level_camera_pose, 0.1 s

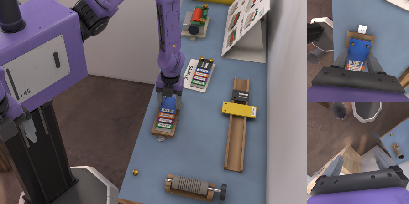R -305 626 473, 0 100 0, 67 0 74, 94. L 60 975 952, 0 100 0, 97 0 -22, 57. Base. Camera 1018, 0 71 70, 100 0 0
R424656368500600500567500574094 L515744488500600500597500478057 B500500500

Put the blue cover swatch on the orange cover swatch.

L515744488500600500597500478068
